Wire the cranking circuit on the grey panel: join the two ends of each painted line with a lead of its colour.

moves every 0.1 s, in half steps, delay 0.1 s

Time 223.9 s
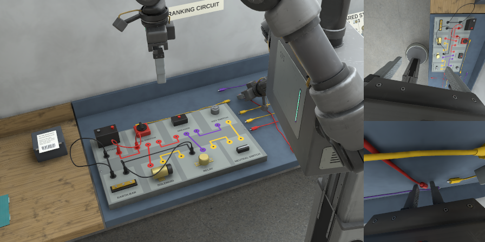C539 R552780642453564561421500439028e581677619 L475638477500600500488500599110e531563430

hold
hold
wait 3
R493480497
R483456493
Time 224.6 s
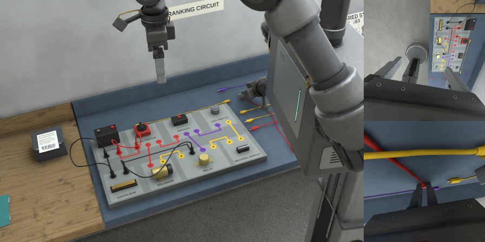C539 R552780642453564561421500439012e581676619 L475638477500600500488500599110e531563430

R455426480496506508500
R427412468493514517500
R401410459485520527500
R389418453481524535500
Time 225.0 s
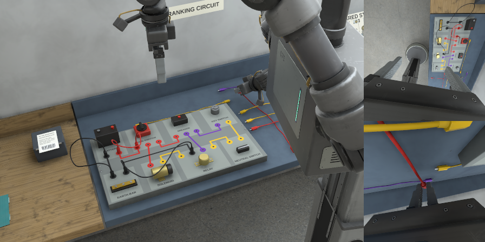C539 R544769639452563561419495442012e576669623 L476638477500600500488500599110e531563430

R380428449472524544500
R380438447467526547500
R380444447462522551500
R381450444458522551500
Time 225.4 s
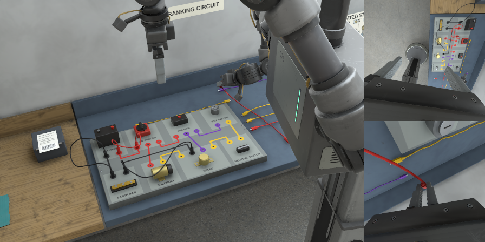C539 R523755630446560559416465459012e568663625 L475638477500600500488500599110e531563430

R381454441455518551500
R382458438453514547500
R384462434449510543500
R388466429446506538500
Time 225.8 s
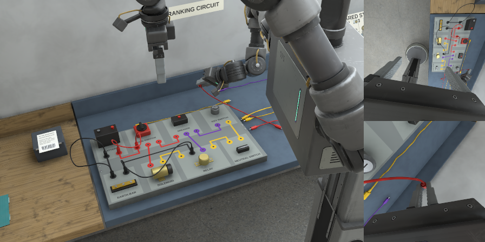C539 R497745617433556548432428488012e562662625 L475638477500600500488500599110e531563430

R395474422444502529500
R402480412444498522500
R416492400442494511500
R432500391443492503500
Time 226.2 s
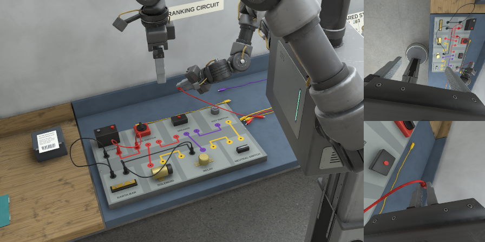C539 R479740604423556532446417514012e557660625 L475638477500600500488500599110e531563430

R446506384442490494500
R462510383445488487500
R471512384446488482500
R475514386450488476500
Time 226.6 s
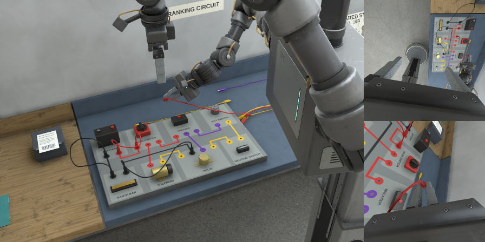C539 R468741583423563506444428540012e553661625 L475638477500600500488500599110e531563430

R479514388452488473500
R477516387454490469500
R476520381455492463500
R473524373455492460500
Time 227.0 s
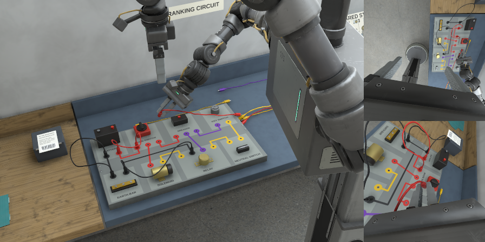C539 R462744559436573476430457557012e546673620 L476638477500600500488500599110e531563430

R468534374459494462500e420588437
R466548377464498466500
R468570398473502472500
R476584424482504481500
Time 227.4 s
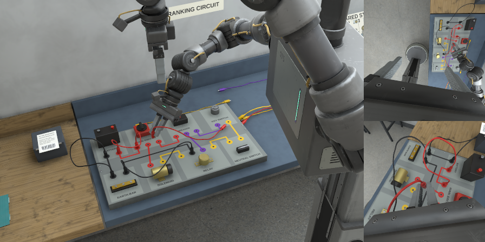C539 R456751535455577455422491562012e531690606 L475638477500600500488500599110e531563430

R488582458490504490500
R495564482
R502540496
R503520501
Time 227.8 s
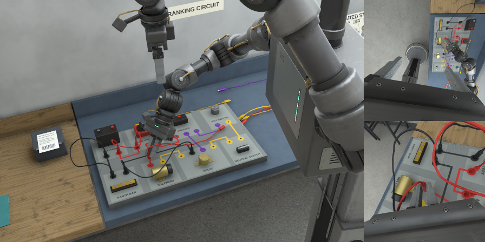C539 R453765527460577450423500563012e530699599 L475638477500600500488500599110e531563430

R503508501
hold
hold
hold
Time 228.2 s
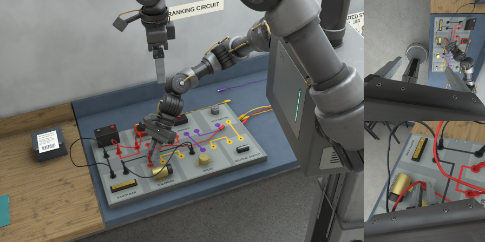C539 R453767528459577451423500564012e530700599 L475638477500600500488500599110e531563430

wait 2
R498504501
R497512502
R497516502
R498516501
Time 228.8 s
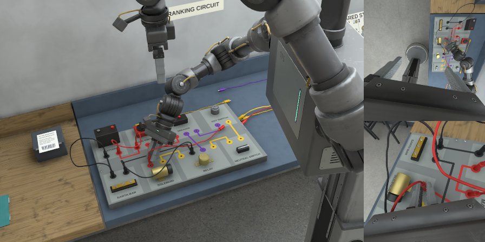C539 R453769528459577451423500563012e530700598 L475638477500600500488500599110e531563430

R500514500
R502514499
hold
hold
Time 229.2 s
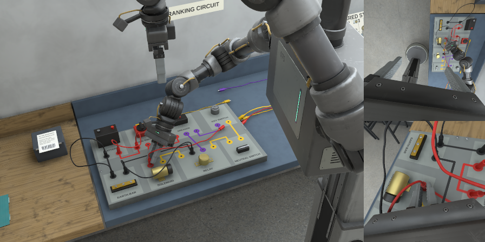C539 R453771528459577450423500563012e530701597 L476638477500600500488500599110e531563430

hold
R500514500
R500520500
R500524500
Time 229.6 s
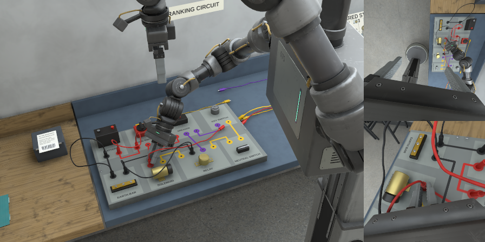C539 R453771528459576450423500563012e530701597 L476638477500600500488500599110e531563430

R500528500
hold
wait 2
R500512500
R500506500
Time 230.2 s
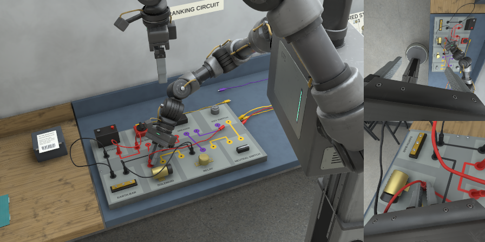C539 R453772528458576450423499563012e531702597 L476638477500600500488500599110e531563430

R500500500
R500496500
hold
hold
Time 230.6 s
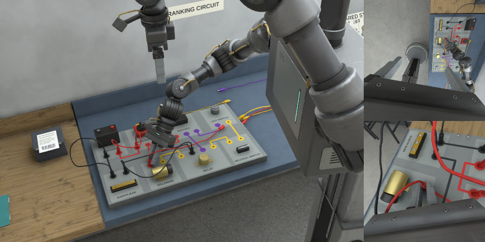C539 R453772528459577451423500563012e530702597 L475638477500600500488500599110e531563430

hold
R500496500500500500516
hold
hold
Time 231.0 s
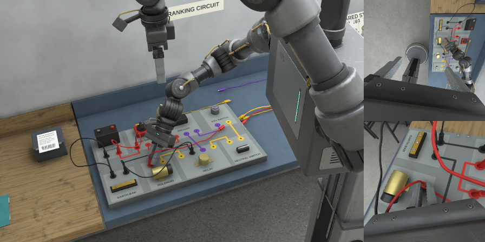C539 R453772528460577451423500563013e530702597 L475638477500600500488500599110e531563430

hold
hold
hold
R505492507
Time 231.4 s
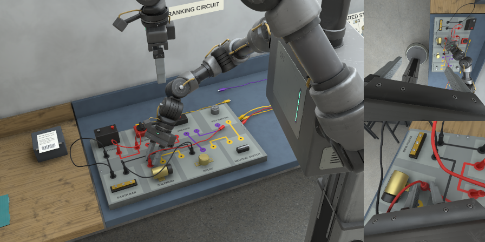C539 R453772528459577451423500563028e530701597 L476638477500600500488500599110e531563430

R514474517
R529448536501502497500
R551424552502502492500
R567416561502504474500
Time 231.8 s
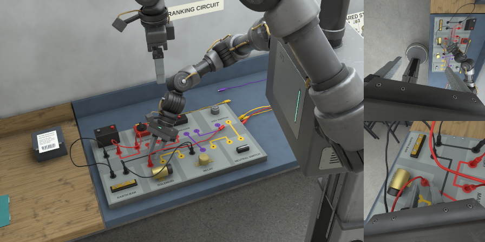C539 R458763534461578452423501564028e534695604 L475638477500600500488500599110e531563430

R575424555503508452500
R579442547508514434500
R582458541511516424500e438442502
R585470538517516423511e431444495
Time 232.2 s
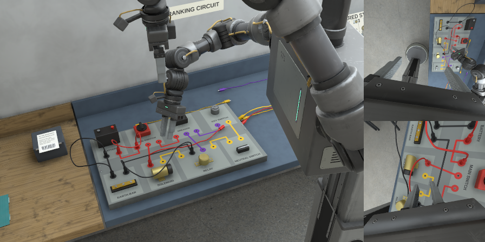C539 R473751543488589457434525570028e528681610 L476638477500600500488500599110e531563430

R587478537523516428500e432446489
R593486535532516437519e438450487
R596490536538518447500e443444488
R600492543548518460511e452436494
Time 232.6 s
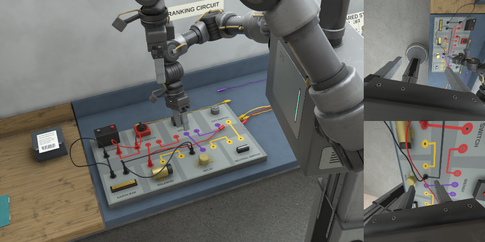C539 R487748549519593470453536581049e519673609 L475638477500600500488500599110e531563430

R607492550556520471500e458432495
R612496553556520483500e468442496
R612502553551518489500e475456495
R599510548539514493500e486476497
